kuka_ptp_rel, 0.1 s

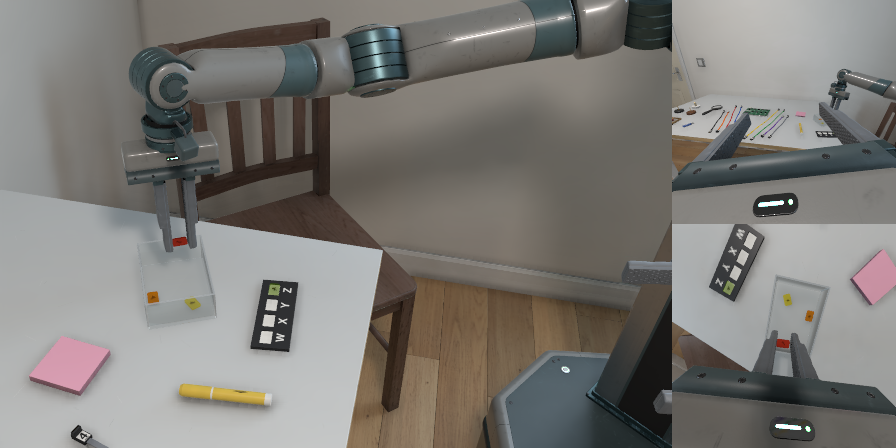R joints 67 41 -39 44 58 -98 105, 731 -561 73, 5 10 -99, 92 -40 1, 24. L joints 26 16 -8 133 -129 67 6, 616 71 312, 68 -73 -7, -71 -68 18, 128. Torso joints 687. Camera 1156 173 778, -56 -54 -62, -73 69 6

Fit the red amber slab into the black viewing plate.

R: PTP_REL {A1 -0.58, A2 -0.11, A3 -1.12, A4 3.22, A5 1.37, A6 -0.81, A7 -3.75}
R: GRIP(14.5)
